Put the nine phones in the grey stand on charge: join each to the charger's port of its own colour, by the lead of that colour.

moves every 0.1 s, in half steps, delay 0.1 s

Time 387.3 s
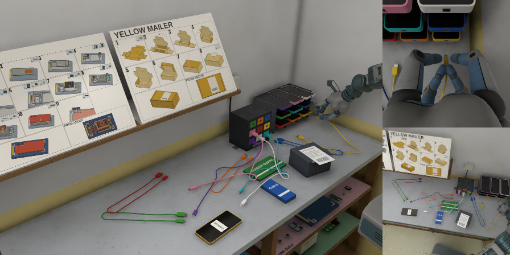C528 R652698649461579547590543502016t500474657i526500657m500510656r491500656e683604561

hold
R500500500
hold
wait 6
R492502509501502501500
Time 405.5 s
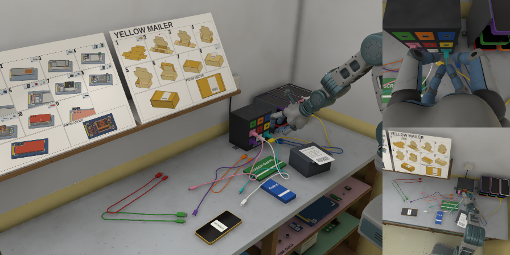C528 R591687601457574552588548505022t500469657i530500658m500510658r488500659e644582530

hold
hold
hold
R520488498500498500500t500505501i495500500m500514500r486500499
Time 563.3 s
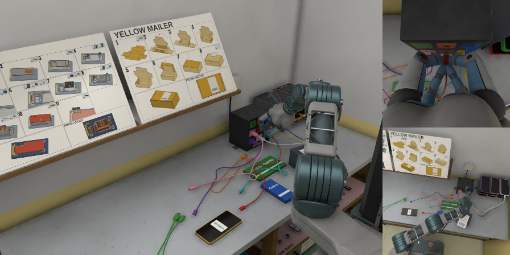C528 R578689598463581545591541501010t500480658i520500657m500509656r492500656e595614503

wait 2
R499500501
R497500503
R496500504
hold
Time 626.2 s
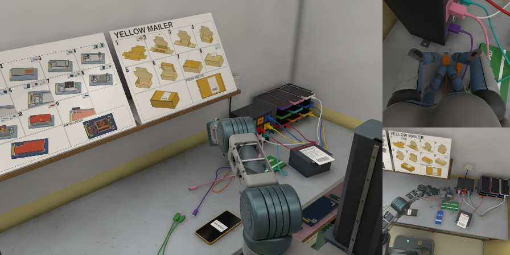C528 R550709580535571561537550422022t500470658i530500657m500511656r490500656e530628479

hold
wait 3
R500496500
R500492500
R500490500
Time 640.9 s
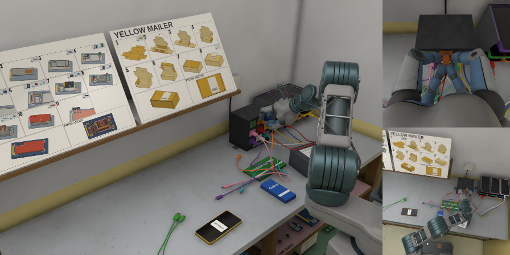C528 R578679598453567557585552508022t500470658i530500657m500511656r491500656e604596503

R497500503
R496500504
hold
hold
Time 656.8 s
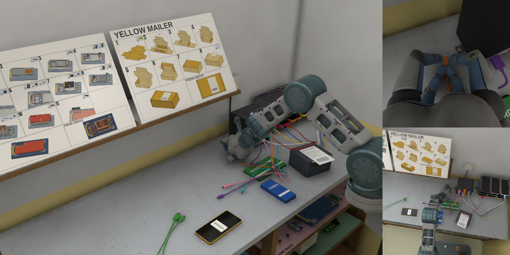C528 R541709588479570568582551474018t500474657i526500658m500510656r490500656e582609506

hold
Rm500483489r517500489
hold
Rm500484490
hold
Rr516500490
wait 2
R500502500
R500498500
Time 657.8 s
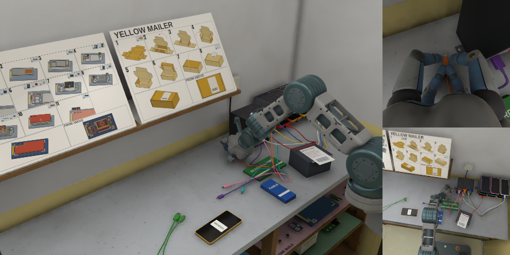C528 R541709588479570568582550474017t500474657i526500658m500509656r491500656e582609506

R500492500
R501488499
R501490499m500483489
R500492500r517500489
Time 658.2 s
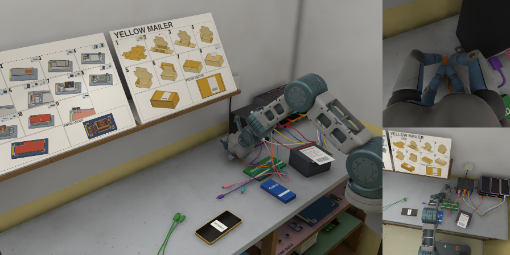C528 R541707588479571567582550473017t500474657i526500658m500510656r490500656e583608506

Rm500482489r518500489
hold
hold
R503480492500498500500
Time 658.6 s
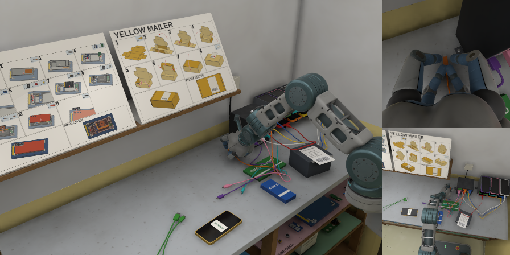C528 R541707588479571567582550473017t500474657i526500658m500509656r491500656e583607505

R508460482500496500500
R513446475500494500500
R517442474
R522434470500496500500
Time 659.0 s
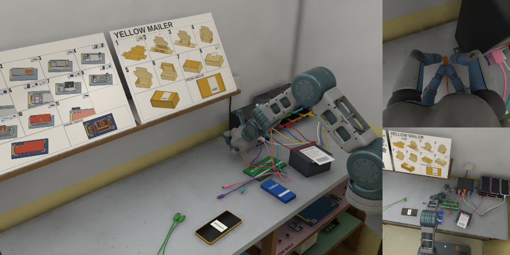C528 R543698584477571567583550476017t500474657i526500658m500510656r491500656e587601502

R530428465500496500500
R533426462499496499500
R533424462
R530422465500498500500
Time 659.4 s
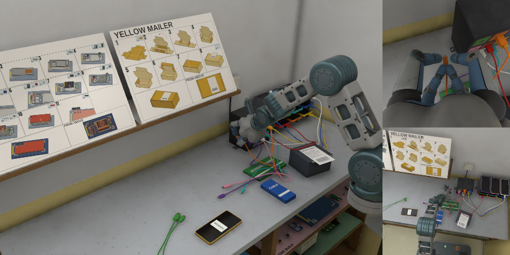C528 R549683576475571566584550478017t500474657i526500658m500510656r491500656e595590492

R529420469
R524418473
R520416477501500499500
R518414478503500500500
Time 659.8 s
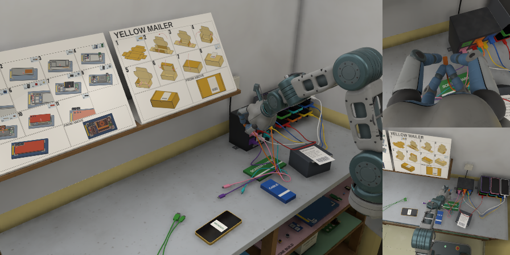C528 R555665570474570566584551480017t500474657i526500658m500509656r491500656e606581479

R518414481
R518414484501500501500
R516414488503502500500
R516416491503502500500
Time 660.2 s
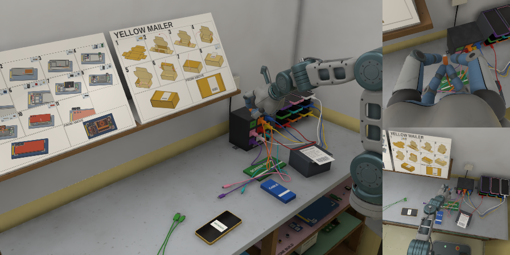C528 R559647566473569568583552481017t500474657i526500658m500509656r491500656e614577468

R516418494504502502500
R520418501504504502500
R520420504504504502500
R518422505504504502500
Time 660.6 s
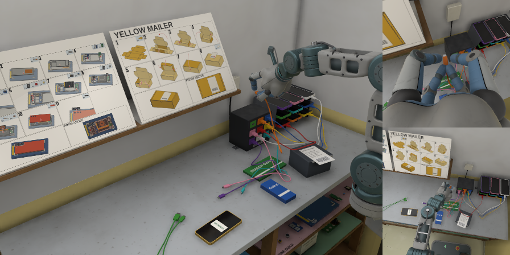C528 R562629565474566570582553480017t500474657i526500658m500509656r491500656e620575462

R518420505504504502500
R519420507504504502500
R521424508504504502500
R530430516504504502500
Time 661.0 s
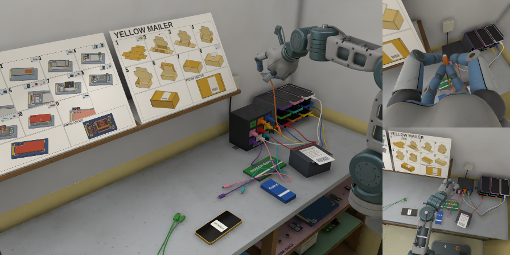C528 R567612566475564573581555480017t500474657i526500658m500509656r491500656e622575459

R538434522503504500500
R549448531503506500500
R556462539503506500500
R563476544503506500500
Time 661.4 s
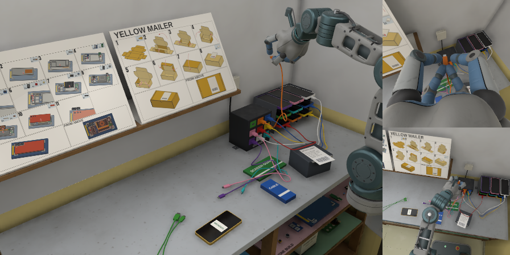C528 R576600572477562575580555478017t500474657i526500658m500509656r491500656e623575461

R567484545500506500500
R568490547500506500500
R565492549
R566492548500504500500
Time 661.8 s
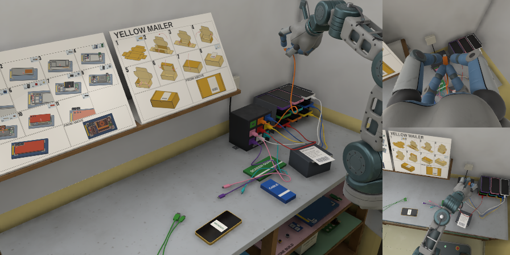C528 R590596581481562576579556475017t500474657i526500658m500509656r491500656e624575465

R565492546500506500500
R565492546
R563492544501504501500
R553494536
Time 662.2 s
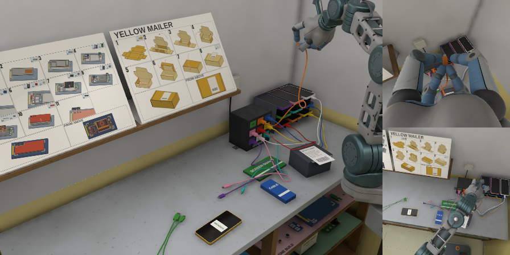C528 R604595591483562577579555473017t500474657i526500658m500509656r491500656e624575472

R537496526500502500500
R519496515500502500500
R507498505
hold
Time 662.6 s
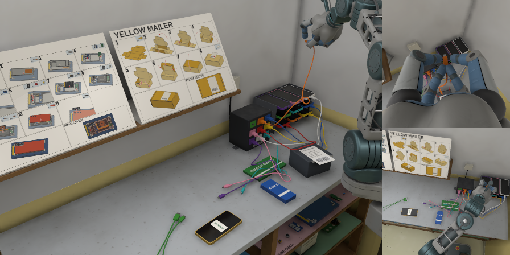C528 R611594596484562577578556471017t500474657i526500658m500509656r491500656e625575477

hold
R509516508499496499500
R522536515497492500500
R534552526497490500500
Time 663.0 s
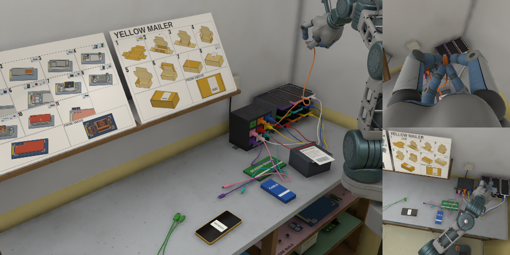C528 R612596597483562577579555473017t500474657i526500658m500509656r491500656e625575478

R543564531496488498500
R546572534496484498500
R552576537494484500500
R552576537494484500500
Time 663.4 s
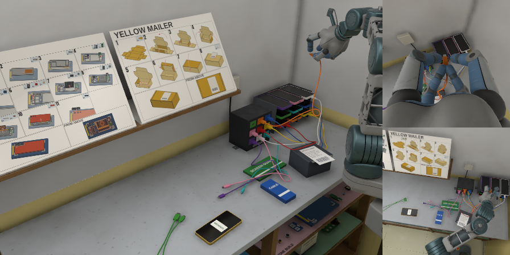C528 R622612605475565572582554479017t500474657i526500658m500509656r491500656e629575489

R550576536496482498500
R550576536496482498500
R550576536496484498500
R546578537496486498500
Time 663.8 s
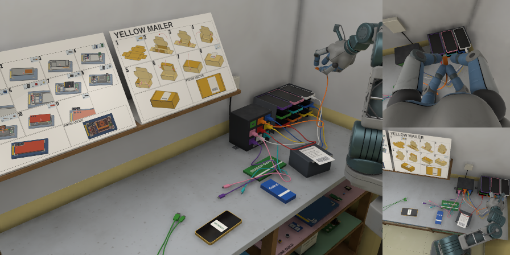C528 R631627611468567567584552487017t500474657i526500658m500509656r491500656e635576499

R539580535496486498500
R530582534496486498500
R519584534499488499500
R508584530499490499500
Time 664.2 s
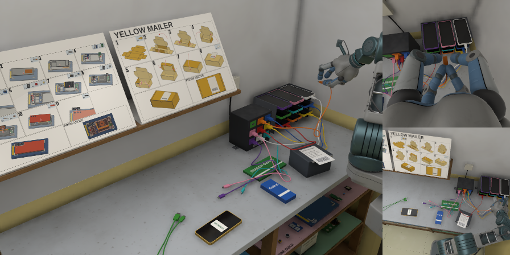C528 R639644619462570561586551495017t500474657i526500658m500510656r491500656e644579514

R501584528499492499500
R495584528499494499500
R493586528499494499500
R491584526499494499500
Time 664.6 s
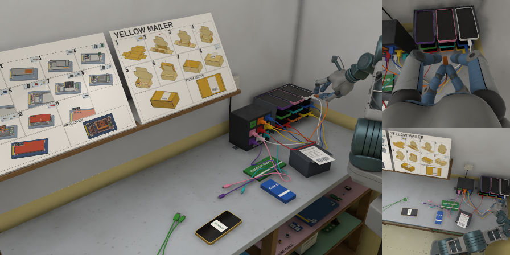C528 R639663625459571558586550499017t500474657i526500658m500509656r491500656e650585526

R493584528499494499500
R491584526500494500500
R491584526500494500500
R490582528499494499500
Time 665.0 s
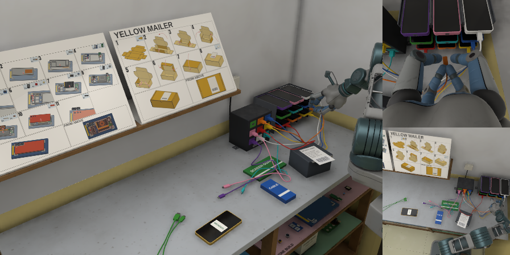C528 R637681631457571555587550503017t500474657i526500658m500509656r491500656e654594538

R490576528499496499500
R489558523
R488538516
R490524509501500499500
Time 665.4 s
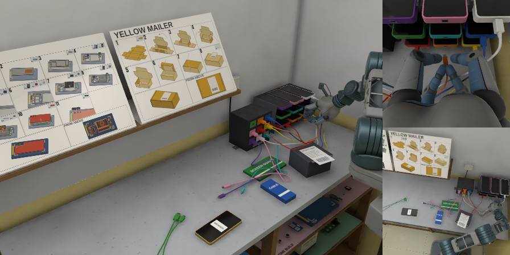C528 R635695637456572553587549505017t500474657i526500658m500509656r491500656e656604548

R494514508
hold
hold
hold
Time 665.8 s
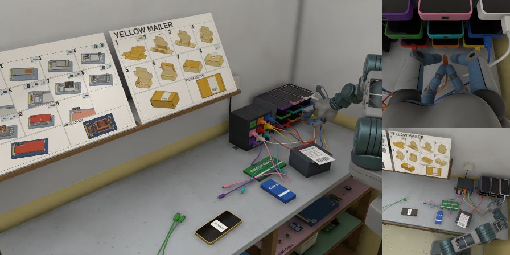C528 R633698638456572554587549505017t500474657i526500658m500509656r491500656e655606550

hold
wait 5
R497502500504504496500
R494504500510508494500
R492504499515510490500
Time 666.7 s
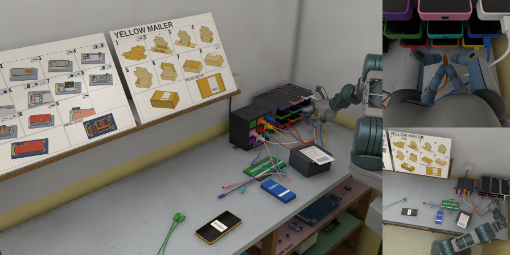C528 R633698638458572556588547505017t500474657i526500658m500509656r491500656e655606549

R493504501513512488500
R491504505512510489500
R488502508509508495500
R489502512506504498500
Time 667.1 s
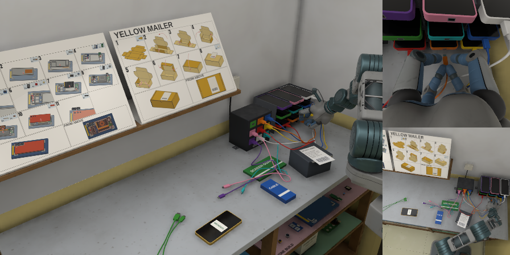C528 R631699639468569565591541503017t500474657i526500658m500509656r491500656e648605546

R488502513503502500500
R489500512
R494500508
R497500505
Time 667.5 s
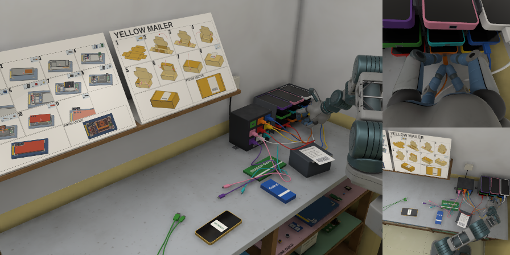C528 R629699642469567567591541502017t500474657i526500658m500509656r491500656e646606547

R498498504
R496498504
hold
hold
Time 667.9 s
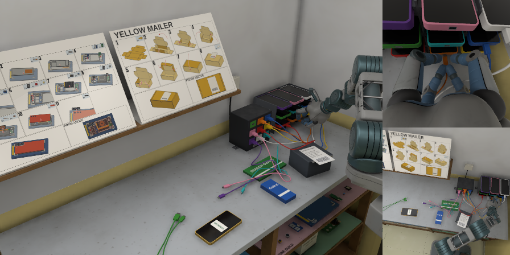C528 R629699642469568567591541501017t500474657i526500658m500509656r491500656e646606547

hold
hold
R500498500
R504498496
R506500495505500503500m500481488
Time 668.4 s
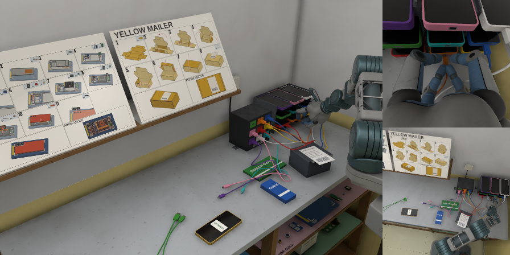C528 R629699642469567567591541502017t500474657i526500658m500509656r491500656e646606547

R504500496507500505500
R500500500
R496500504
R496500504
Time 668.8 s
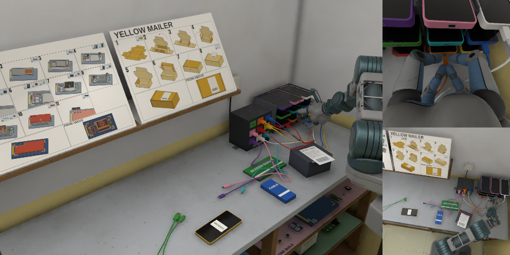C528 R629699641467565569591542503017t500474657i526500658m500509656r491500656e647607547

R496500504
hold
hold
hold
hold
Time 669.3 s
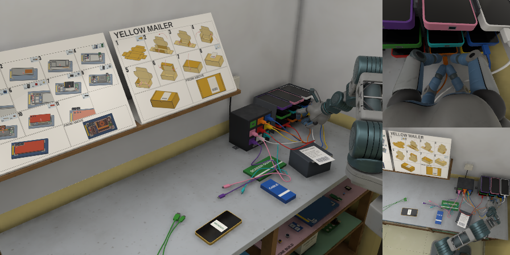C528 R629699642468565569591542503017t500474657i526500658m500509656r491500656e647607547

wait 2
R497500503
R497500505
hold
R496500504
hold
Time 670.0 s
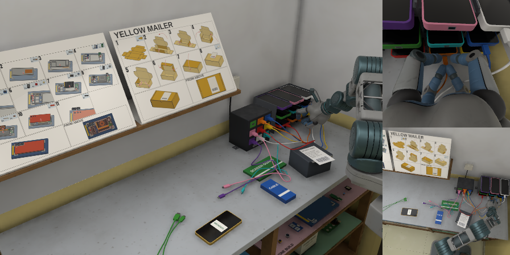C528 R629699642468565569591542503017t500474657i526500658m500509656r491500656e647607548

hold
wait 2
R494498505
R491498508
R490498509
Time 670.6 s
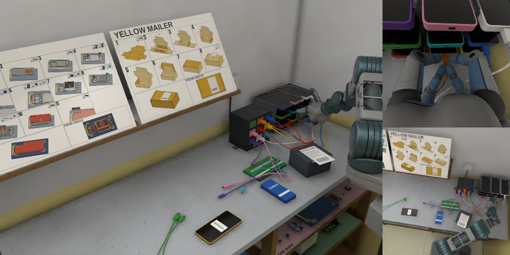C528 R629699642468565569591542503017t500474657i526500658m500509656r491500656e647607548

R488500511
R488500511
R489500512
hold
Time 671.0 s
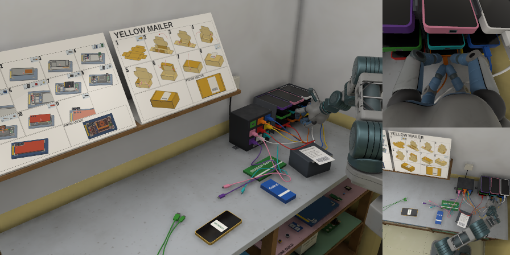C528 R628699643468565569591542502017t500474657i526500658m500509656r491500656e646607548

hold
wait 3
R491500508t500501501i499500500m500520502r481500502
R494500505t500501500m500523501r477500501
R497500500m500526502r475500502
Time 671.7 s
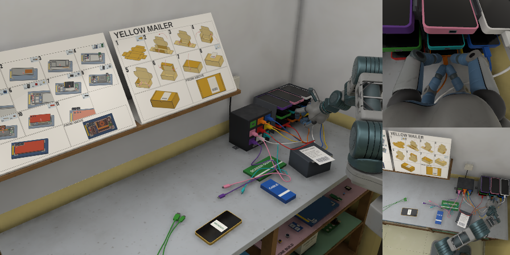C528 R628699643468565568591542503017t500474657i526500658m500510655r490500655e646607548

R505500493501500501500m500510501r487500501
Rm500499501r500500501
R503500497m500494500r506500500
R503500497m500495500
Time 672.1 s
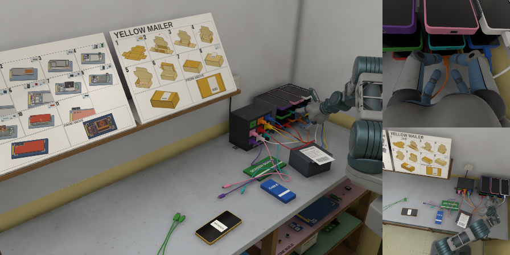C528 R628699643467564569590543503037t500475657i525500658m500530657r468500657e646607548

R506496495
R506490492496500496500m500499500
R508486488491500492500r501500500
R515484478491500492500
